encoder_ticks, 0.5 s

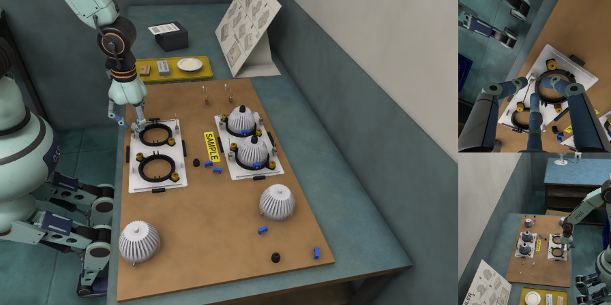R joints 11 6 135 3 30 -13, 293 -62 65, -2 0 -100, 100 0 -2, 27, tips 0 -22 147, 18 11 147, -18 11 147. Torso joints 206. Base. Camera 378 -807 637, 19 70 -69, 98 -22 4
2173,2112,3585,2086,2390,1895,27,0,-22,147,18,11,147,-18,11,147,206,0,0,2048

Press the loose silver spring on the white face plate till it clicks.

2173,2112,3585,2086,2391,1895,14,0,-14,146,13,7,146,-13,8,147,206,0,0,2048
